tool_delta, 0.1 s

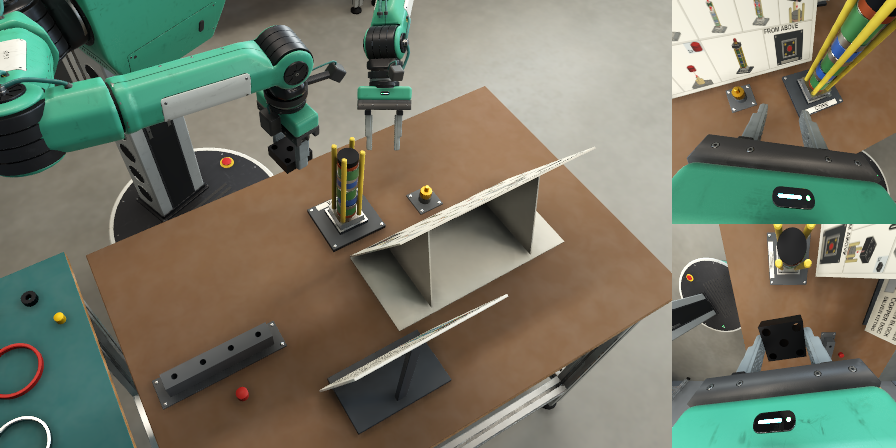R -79 799 694, -1 100 0, 63 1 -77, 56. L 103 962 853, 0 70 -72, -100 0 1, 48. Camera 1080, 0 83 56, 100 0 0

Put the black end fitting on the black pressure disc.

R551519497500501513480 L500499500500500500500
